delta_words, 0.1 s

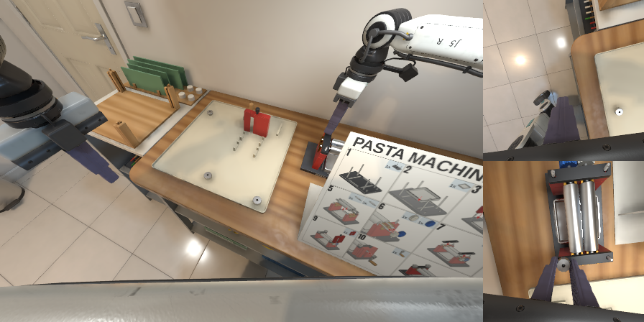R 291 369 418, 0 100 0, -63 0 -77, 25. L -296 321 203, 1 100 0, 49 0 87, 0. Base. Camera 488, 0 80 61, 100 0 0

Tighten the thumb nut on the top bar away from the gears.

R up 1 cw 6 close 25 L right 0 B500500500
